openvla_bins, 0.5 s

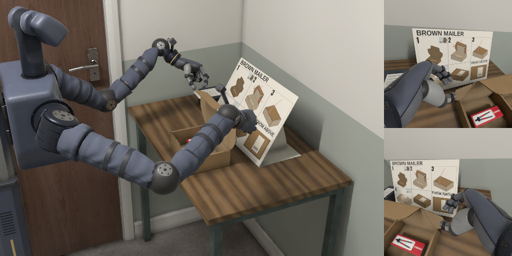R 159 -13 1892, -23 32 92, 92 -23 31, 25, tips 15 27 124, 23 67 125, 6 68 125, -10 40 66, -21 39 59. L 28 -170 2178, 28 93 -22, -92 20 -35, 26, tips 15 -26 125, 24 -67 125, 6 -67 125, -10 -40 66, -22 -39 60. Base. Camera 1140, 0 -87 -49

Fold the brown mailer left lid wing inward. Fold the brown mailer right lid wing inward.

134 130 130 130 120 135 67 128 128 128 128 128 128 128 128 128 128 128 128 128 128 128 128 128 128 128 128 128 69 128 128 128 128 128 128 128 128 128 128 128 128 128 128 128 128 128 128
